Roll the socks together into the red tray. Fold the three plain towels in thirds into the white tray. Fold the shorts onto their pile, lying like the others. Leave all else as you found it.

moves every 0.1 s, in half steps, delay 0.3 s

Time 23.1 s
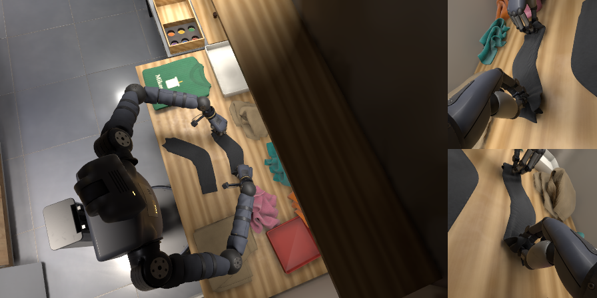C571 R549838327500600504501496600000t517548619i523560625m505557624r488555622l472557609e532778225 L519832384500600500416500555000t514451620i521441626m504443625r488449622l472447609e423766400

hold
Rt503527483l501499500
Ri494477490m502489495r500499500
Rt504527483l500499500
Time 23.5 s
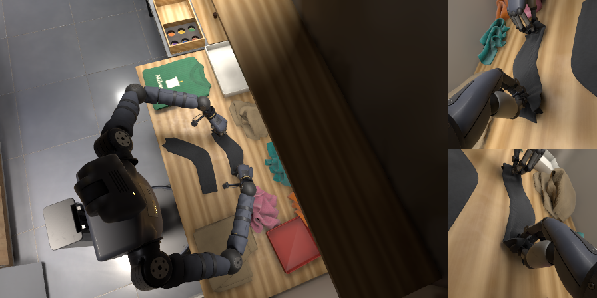C571 R549837327500600504501496600000t517549620i526559625m503557625r488554622l472556609e532778225 L519832384500600500416500555000t514451620i521441626m504443625r488449622l472447609e423766400

hold
Ri501475489
Ri502474489
hold
hold
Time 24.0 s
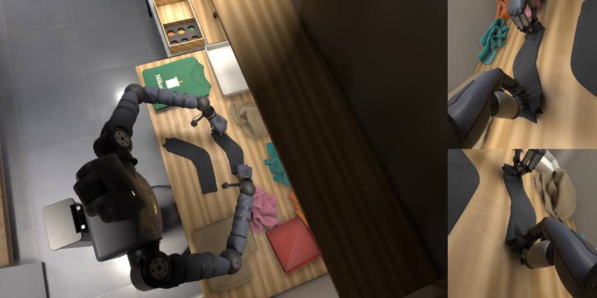C571 R549837327500600504501496600000t515549620i518561626m504557625r488553622l472555609e531778225 L519832383500600500416500555000t514451620i521441626m504443625r488449622l472447609e423766400

Rr500499500
Rt503528483
hold
Rl500499500
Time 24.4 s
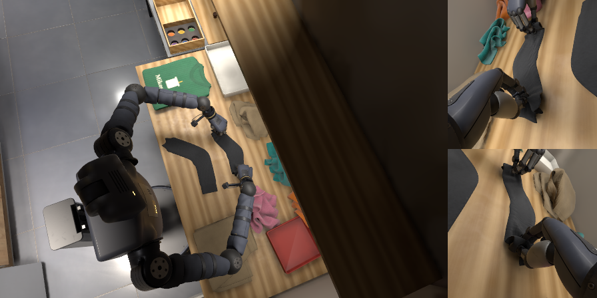C571 R550837327500600505501495600000t518549620i521562626m505556625r488553622l472555609e532778225 L519832383500600500416500555000t514451620i521441626m504443625r488449622l472447609e423766400

Ri498473488
Rt503528482m500489495
hold
hold
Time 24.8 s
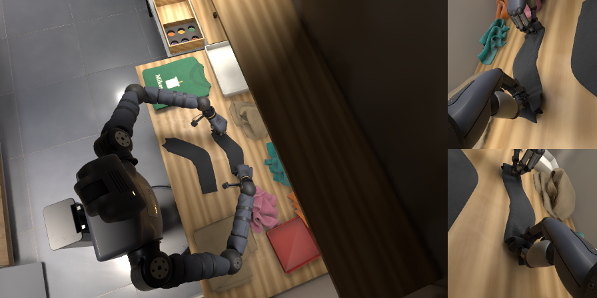C571 R550837327500600505501495600000t518550620i522562626m505556625r488552622l472554609e532778225 L519832383500600500416500555000t514451620i521441626m504443625r488449622l472447609e423766400

hold
hold
hold
Rr500499500
hold
Ri498472488
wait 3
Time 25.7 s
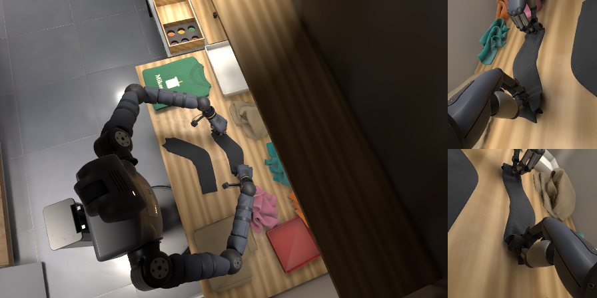C571 R550837327500600505501495600000t518550620i521562627m505555625r488551622l472554609e532778225 L519832383500600500416500555000t514451620i521441626m504443625r488449622l472447609e423766400

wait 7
R497508497 L501494502
R497496497e497486503 L501482502e500480500
R499480498e497468503 L501468502e500464500
R500458500l500499500e501456502 L500454500e500454500
R499448498t503528482e503454497 L499448498e498456501
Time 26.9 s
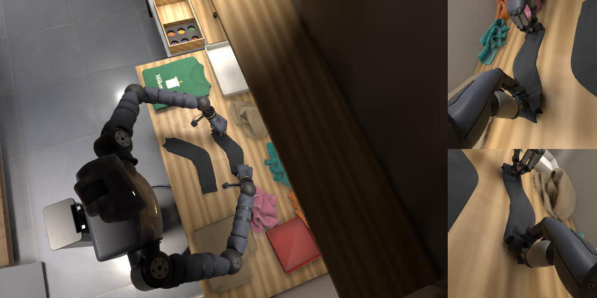C571 R549837327500600505501495600000t518550620i521562627m505556625r488551622l472554609e532778225 L519832383500600500416500555000t514451620i521441626m504443625r488449622l472447609e423766400

R500448500e503456497 L499450498e498456501
R500460500e500460500 L502460499e500460500
R500464500e500460500 L502464499e502462499
R500460500e500460500 L500460500e500460500
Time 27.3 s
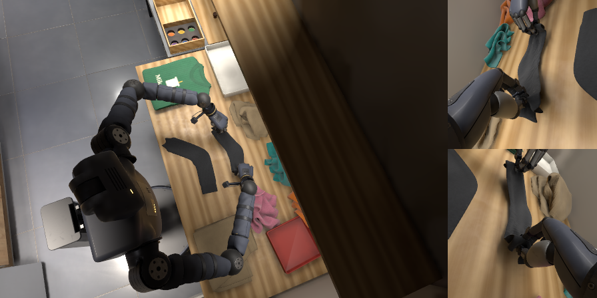C571 R549830327500600503501497600000t518550620i522562627m505555625r488551622l472553609e532770225 L519823384500600500416500555000t514451620i521441626m504443625r488449622l472447609e423757401

R500458500e500460500 L500460500e500460500
R500460500e499460498 L500460500e500460500
R500460500e499460498 L500460500e500460500
R500462500e499460498 L500462500e500460500
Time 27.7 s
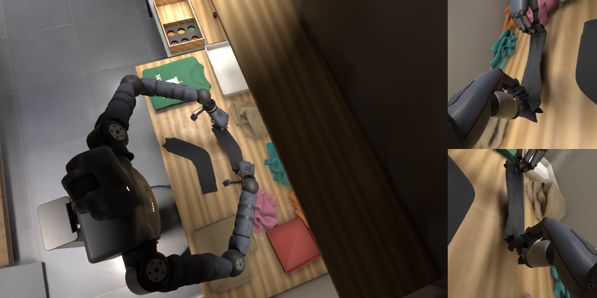C571 R549821327500600503501497600000t518550620i522562627m505555625r488551622l472553609e532761225 L519814384500600500416500555000t514451620i521441626m504443625r488449622l472447609e423749401

R499468498e497462500 L500466500e500462497
R499478498e496470501 L500478500e500470497
Re497486503
L499500498
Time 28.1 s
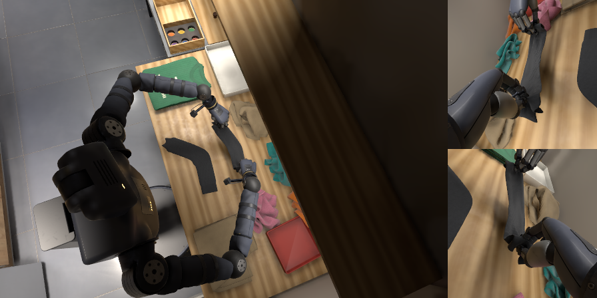C571 R549813327500600503501497600000t518550620i522562627m505555625r488551622l472553609e532752225 L519806384500600500416500555000t514451620i521441626m504443625r488449622l472447609e423740401

hold
hold
hold
R494498500500498500500 L492500497
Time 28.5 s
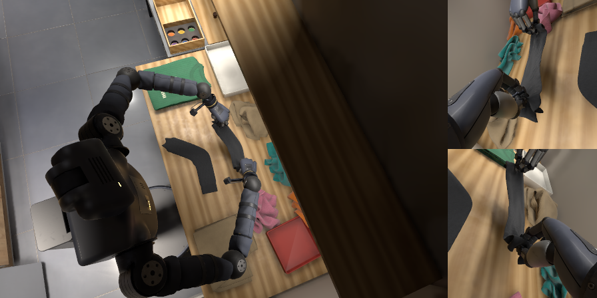C571 R549809327500600503501497600000t518550620i522562627m505555625r488551622l472553609e531748225 L519802384500600500417500555000t514451620i521441626m504443625r488449622l472447609e424736400

R486500499500496500500 L483502496500498500500
R477500498500496500500 L471506494500494500500
R470500499500494500500 L462506490500494500500
R463498498500492500500 L453508488500494500500
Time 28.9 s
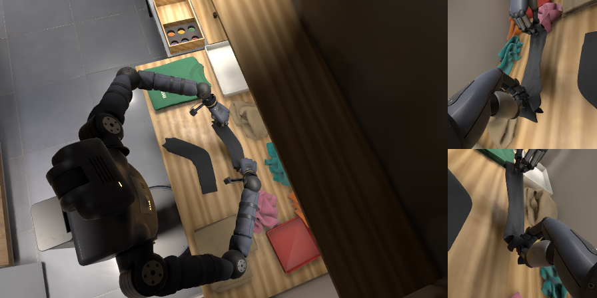C571 R549809327500600503500497600000t518550620i522562627m505555625r488551622l472553609e531748225 L518802383500600500416500555000t514451620i521441626m504443625r488449622l472447609e423736401

R460500497497492500500 L448510487499492498500
R460500497497492500500 L447510485499492498500
R459498499500492500500 L448510487500492500500
R460500497500492500500 L450510488501492502500
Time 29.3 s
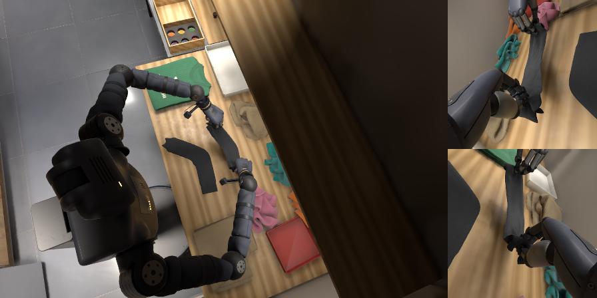C571 R543809326500600503496497600000t518550620i522562627m505555625r488551622l472553609e530749224 L511804382500600500414500551000t514451620i521441626m504443625r488449622l472447609e416733402

R462500499497492500500 L448510487498492501500
R462500499497492500500 L448510487498492501500
R459500499498492501500 L448510487500492500500
R463500498498492501500 L451510487500492500500
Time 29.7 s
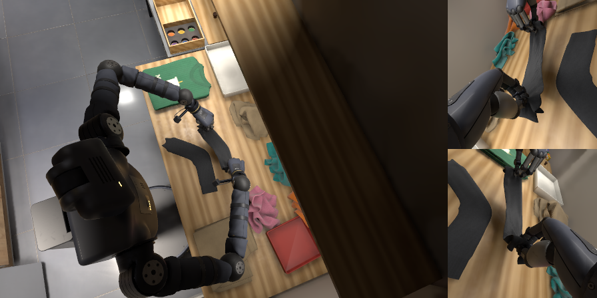C571 R534809326500600502490498599000t518550620i522562627m505555625r488551622l472553609e530750223 L500806379500600500411500546000t514451620i521441626m504443625r488449622l472447609e407728403

R466500498500492500500 L457508487500494500500
R475500498 L468506491500496500500
R483500499500498500500 L479504494500496500500
L490502498
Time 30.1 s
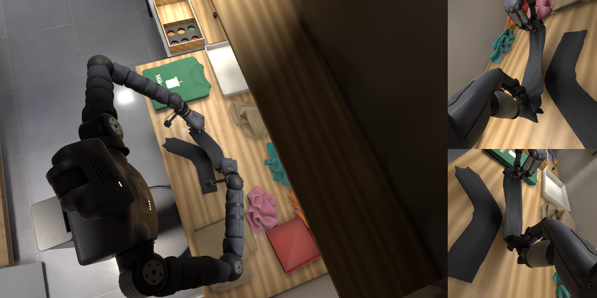C571 R526809325500600500484500599000t518550620i522562627m505555625r488551622l472553609e529752223 L489808376500600500409500540000t514451620i521441626m504443625r488449622l472447609e400722403

R497498500500498500500 L497500500
hold
R500500500
hold
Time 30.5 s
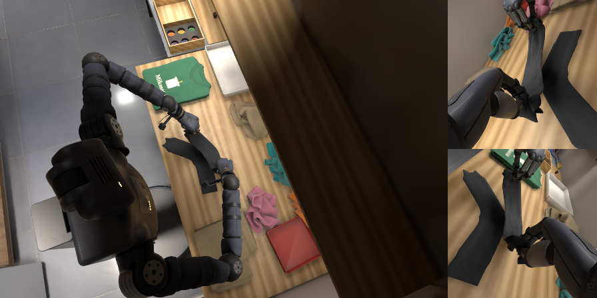C571 R522809325500600500482500598000t518550620i522562627m505555625r488551622l472553609e528752223 L484809374500600500407500538000t514451620i521441626m504444625r488449622l472447609e397719403

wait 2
R496502498 L497502497
R493506495 L493508495500498500500
R486512491 L488514492
R482516489500498500500 L485516489500498500500
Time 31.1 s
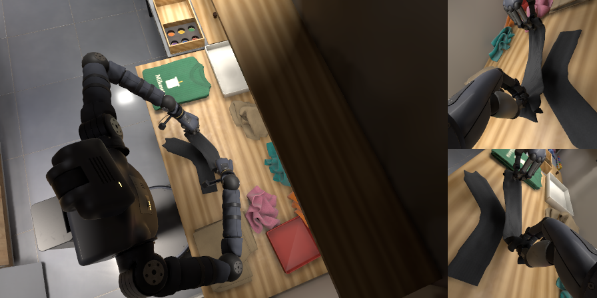C571 R522809325500600501481499598000t518550620i522563627m505555625r488551622l472553609e528752223 L484809374500600500408500538000t514451620i521441626m504444625r488449622l472447609e397719403

R479520489 L483518486500498500500
R479522489500498500500e496504493 L481522487500498500500
R478524487500496500500 L481524487500498500500
R482524489 L481524487500496500500
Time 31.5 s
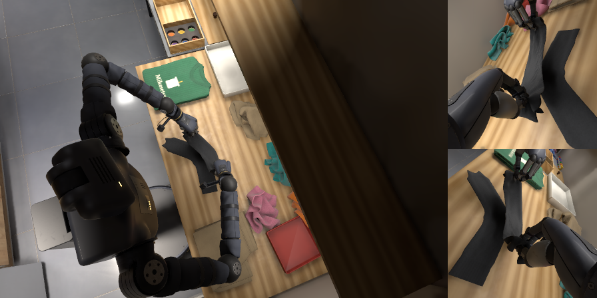C571 R519812324500600501480500598000t518550620i522562627m505555625r488551622l472553609e527754221 L481812373500600500407500537000t514451620i521441626m504444625r488449622l472447609e396719403

R482526489500498500500 L479524489
R484524490500498500500 L479524489
R485524492500496500500 L479524489500498500500
R486524491500496500500 L479524489
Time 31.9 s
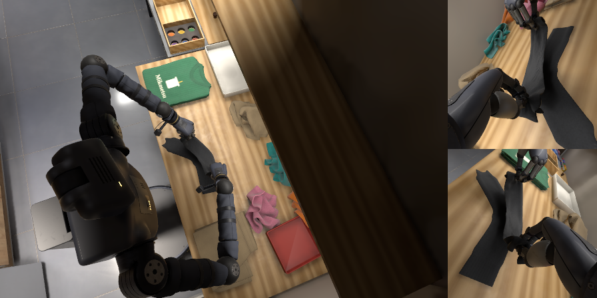C571 R515817321500600501478499598000t518550620i522562627m505555625r488551622l472553609e526755220 L477817370500600500406500535000t514451620i521441626m504444625r488449622l472447609e395722402

R489524491500496500500 L481526490500498500500
R489526491 L481526490
R488526492500498500500 L481526490
R489526494 L482526492
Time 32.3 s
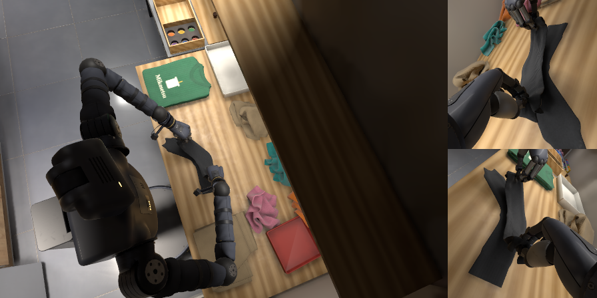C571 R512821319500600501476499597000t518550620i522563627m505555625r488551622l472553609e524757218 L473822368500600500406500534000t514451620i521441626m504444625r488449622l472447609e393724400

R492528494 L483526493
R492528494 L485528495
R492526494 L488528495
R496524495 L488524495
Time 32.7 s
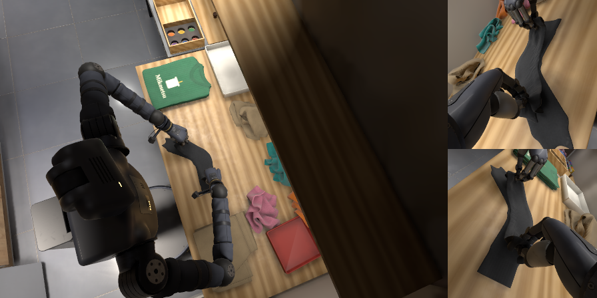C571 R509828317500600501475499597000t518550620i522563627m505555625r488551622l472553609e522759218 L469828366500600500406500533000t514451620i521441626m504444625r488449622l472447609e391728398

R497518497 L490518495
R497512497 L495512497
R499506498 L499506498
hold
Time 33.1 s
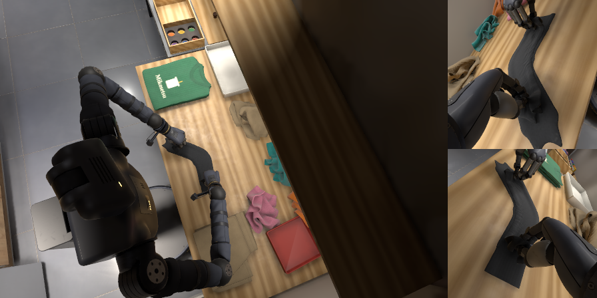C571 R508834316500600501475500597000t518550620i522563627m505555625r488551622l472553609e520761218 L466834364500600500406500533000t514451620i521441626m504444625r488449622l472447609e389732396

hold
R500500497 L497500503
R500502494t501518490i498477491m500493496r500502500l500502500 L494500502t504481490i499519492m500508496r500498500l500498500
R502502493t498499500i499488496m500500499r500506500l500506500 L493500504t502500500i499508497m500502499r500494500l500494500
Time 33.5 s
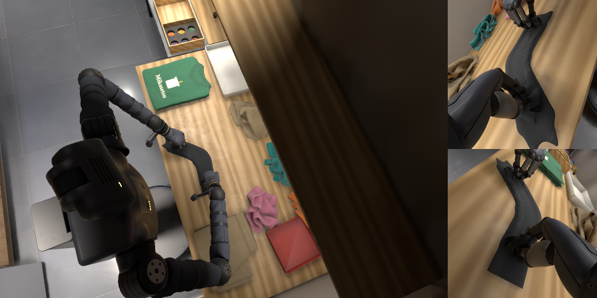C571 R508835316500600501475499597000t518550620i522562627m505555625r488551622l472553609e519761218 L465835364500600500406500533000t514451620i521441626m504444625r488449622l472447609e389733395

R502500493t497486504i499496498m500504500r500508500l500506500 L493500501t501514504i499500499m500497500r500492500l500492500
R502500493t497480504i499500498m500508500r500509500l500508500 L493500501t500520504i498496499m500494500r500492499
R502500493t496482504i499499499m500506501r500505500 L493500501t501517504i499497500m500496500r500496500l500495500
R502500493t498486501i500506500m500507500r500507500l500508500 L494500502t500512501i500493500m500494500r500493500l500492500
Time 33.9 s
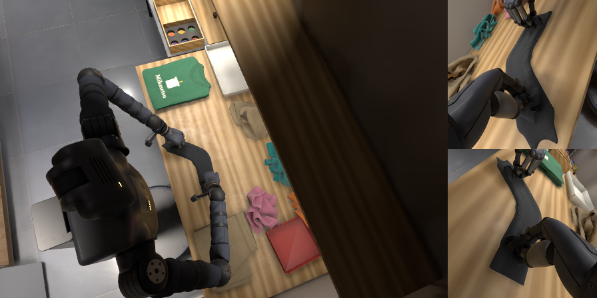C571 R508835315500600501475499597000t518549620i522562627m504555625r488555622l472557609e519761217 L464835364500600500406500533000t515452621i522442626m504443625r488445622l472443609e389732395

R502500493t500495500i500504500m500504500 L494500502t500504500i500496500r500495500l500494500
R502500493t501496499i500506500m500505500r500506500l501507500 L493500504t500504499i500494500m500494500r500493500l500493500
R502500493t501499500 L493500504t500502500r500496500
R502500493t500496500i500505500m500505500r500505500l500505500 L494502502t500505500i500495500m500495500r500494500l500495500
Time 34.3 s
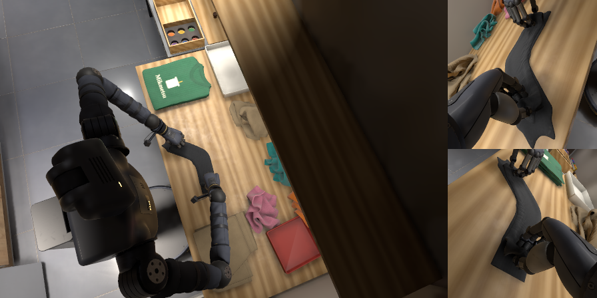C571 R508835313500600501475499597021t514527625i521563625m504564625r488564622l472565609e519761216 L463836365500600500406500533020t515471625i521437625m504437625r488437622l472435609e388732395

R502500493i500504500m500504500r500504500l500504500 L494502502r500496500
R502500493t500495500i500506500m500505500r500505500l500505500 L493500501t500506500i500495500m500495500r500495500l501495500
R501500492i500504500 L493500501t500504500
R501500492t500495500i500505500m500505500r500505500l500505500 L493500501t500505500i500495500m500495500r500495500l500494500
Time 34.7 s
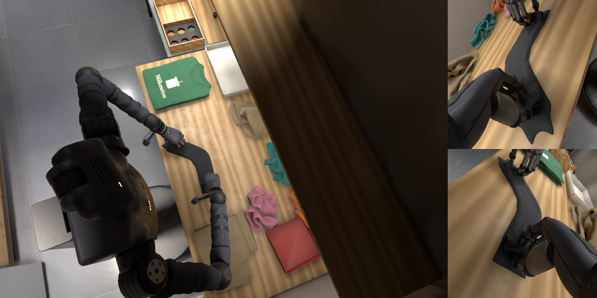C571 R509836312500600501475499597029t515524624i521569625m504569625r488570622l473572609e519761214 L461836365500600500406500533029t515475624i521431625m504431625r488430622l472428609e387731395

R502502493 L494500502l500496500
R503502495t500494500i500505500m500505500r500505500l500505500 L494500502t500505500i500495500m500495500r500495500l500495500
R502500493t500496500 L494500502
R502500493t500494500i500505500m500505500r500505500l500505500 L493500504t500506500i500495500m500495500r500495500l500495500
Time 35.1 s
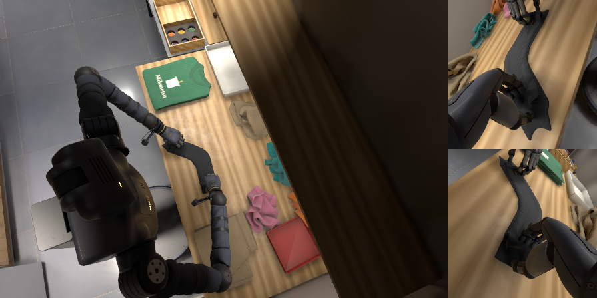C571 R509836310500600501475499597040t515519624i521575625m504575625r488575622l473577609e519760213 L460836366500600500406500533040t515481624i521425625m504425625r488425622l473422609e387730395

R500500494t500496500m500504500r500504500 L494500502i500496500m500496500
R502500496 L496500501
hold
hold
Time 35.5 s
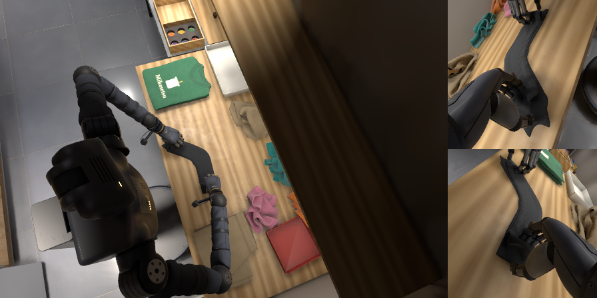C571 R510836309500600501475499597052t515513624i521580625m504580625r488581622l472583610e520760212 L458836366500600500406500533051t515486624i521420625m504420625r488419622l473417610e386729395

R500500500
hold
R500494497 L500496500
R502486493 L500492500
R504476489 L497486500
R502468485 L497482500
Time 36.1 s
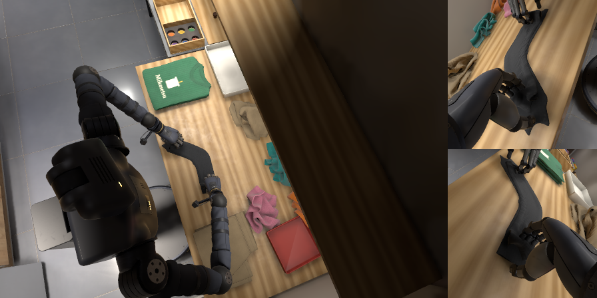C571 R510836309500600501475499597055t515512624i521581625m504582625r488582622l472584609e520760211 L458836367500600500406500533055t515488624i521418625m504418625r488418622l472416609e386729395

R503464482 L497480500
R504462480 L496478501
R504462480 L496478501
R504466483 L497480500
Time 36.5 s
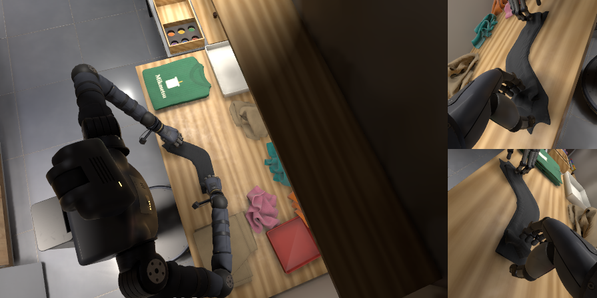C571 R510831307500600501475499597055t515512624i521581625m504582625r488582622l472584609e521758208 L458833367500600500406500533055t515488624i521418625m504418625r488418622l472416609e385727396

R504474486 L499484498
R503482492 L498490501
R502492496 L498494501
L500498500
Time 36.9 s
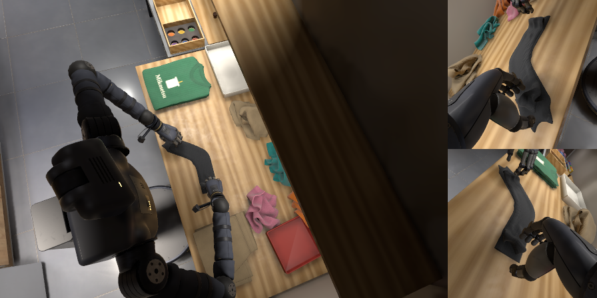C571 R511824303500600501475499597055t515512624i521581625m504582625r488582622l472584609e523755203 L457829367500600500406500533055t515488624i521418625m504418625r488418622l472416609e384723397

hold
hold
L500504500r500499500
L500508500499500498500t500501500i500499500m500499500l500499500
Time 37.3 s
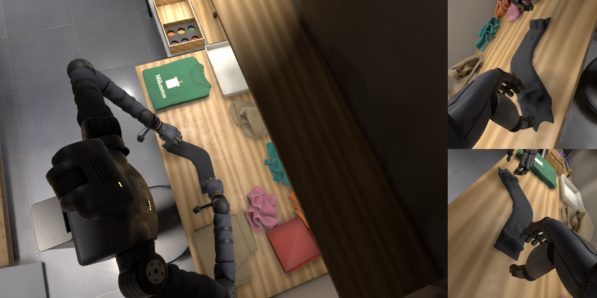C571 R512821301500600501475499597055t515512624i521581625m504582625r488582622l472584609e523754201 L457827367500600500406500533055t515488624i521418625m504418625r488418622l472416609e384721397

L500514500497500497500r500499500
L500518500499500496500t500502500i500498500m500498500r500498500l500498500
L500522500499500496500
L498524501499500496500t500502500i500498500m500498500r500498500l500498500
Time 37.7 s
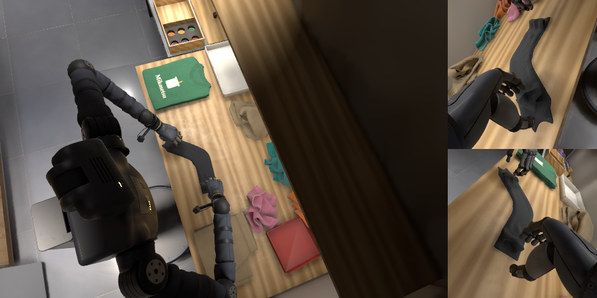C571 R512821301500600501475499597055t515512624i521581625m504582625r488582622l472584609e523754201 L457828367501600499406501533056t515489624i521418625m504418625r487417622l472415609e384722397

L498522501498500494500l500499500
L500520503499500496500r500499500
L500516500500500497500t500501500i500499500r500499500
L500512500500500497500
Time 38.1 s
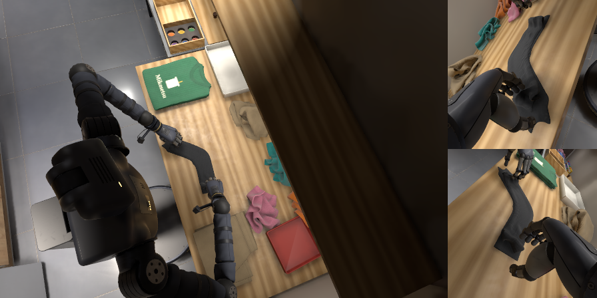C571 R512821301500600501475499597055t515512624i521581625m504582625r488582622l472584609e523754201 L457833367504600498406505533060t515490624i521416625m504416625r487415622l472412609e384726395

hold
hold
hold
hold
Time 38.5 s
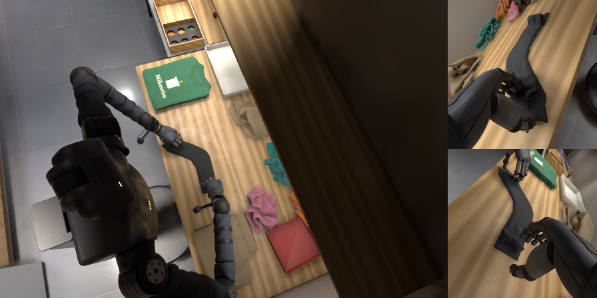C571 R512821301500600501475499597055t515512624i521581625m504582625r488582622l472584609e523754201 L457836367507600498406507533061t515491624i521415625m504415625r487414622l472412609e383729394

L500502500
hold
L502502499
L502502499
L500504500
Lt500497500i500503500m500503500r500503500l500503500
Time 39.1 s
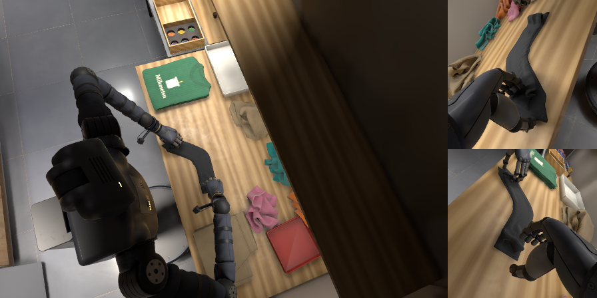C571 R512821301500600501475499597055t515512624i521581625m504582625r488582622l472584609e523754201 L457837367507600498406507533061t515491624i521415625m504415625r487414622l472412609e384729394

L500502500t501491500i500505500m500502500r500506500l500506500
L500504500t502478498i500511500m500505500r500506500l500506500
Lt502468493i500517498m500509498r500505500l500505500
L500504500t500502500i500501500m500503500r500501500l500500499
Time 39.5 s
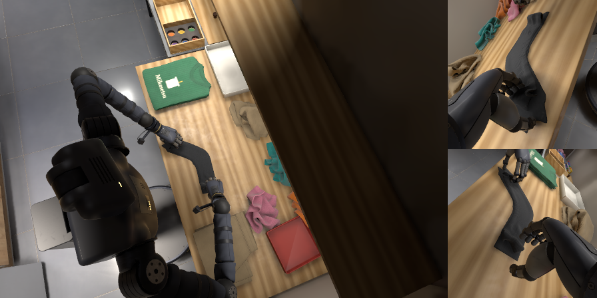C571 R512821301500600501475499597055t515512624i521581625m504582625r488582622l472584609e523754201 L457837367507600498406507533060t515491624i521415625m504416625r487415622l472413610e384730394

Lm500500501l500499500
L500502500t499518503i500491501
L498504501t499510501i500494500m500498501
Lt500508501i500496500
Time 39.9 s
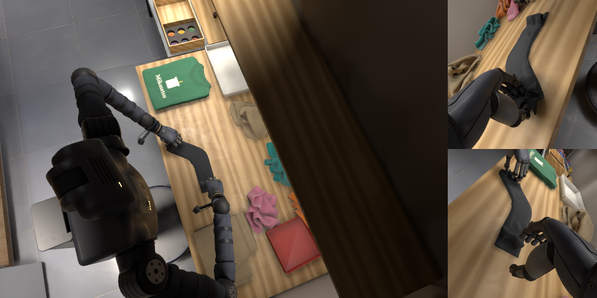C571 R512821301500600501475499597055t515512624i521581625m504582625r488582622l472584609e523754201 L457838367507600498406507533033t516473623i521426625m504423624r487421622l472419609e384730394

Lt500508501
Lt500503501i500503500m500503500r500503500l500502500
Lt500501500i500505500l500503500
Lt500499500i500505500
Lt501490499i500504500m500503499r500504500l500505500
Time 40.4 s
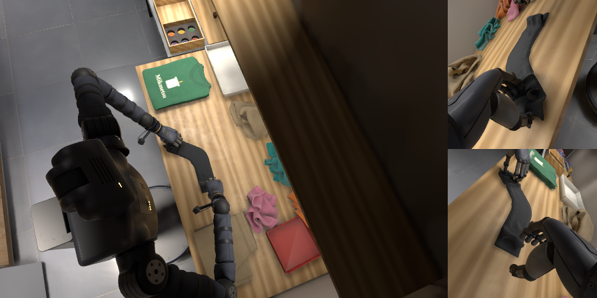C571 R512821301500600501475499597055t515512624i521581625m504582625r488582622l472584609e523754201 L458837367507600498406507533048t515483624i521418625m504421625r487420622l472418610e384730394

Lt502479496i500509499m500506499r500504500
Lt502475494i500511498m500507498r500504500l500504500
Lt501482495i500511498m500507499r500505500l500504500
Lt500495499i500506499m500505500r500506500l500506500
